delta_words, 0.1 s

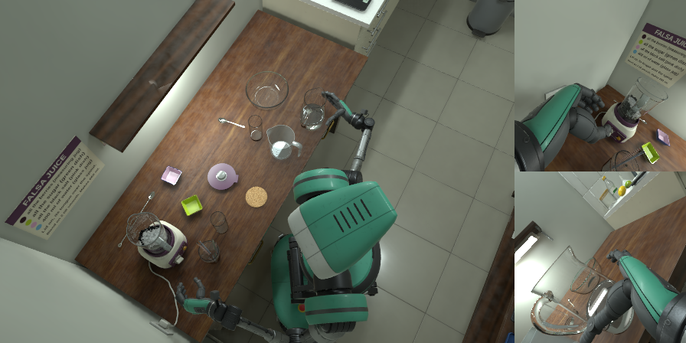R 240 1684 983, -100 8 -4, -3 2 100, 96, tips 15 -36 107, 21 129 107, 4 130 108, -13 130 104, -31 125 83. L -301 1491 170, -33 54 77, 92 0 40, 38, tips 15 -20 124, 21 -73 126, 4 -74 126, -13 -74 122, -28 -76 110. Base. Camera 1794, -4 93 37, 100 4 0

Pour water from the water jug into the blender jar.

R left 32 down 3 near 2 tipaway 0t500500500i500500500m500500500r500500500l500500500 L right 0t500500500r500500500l500500500 B500500500
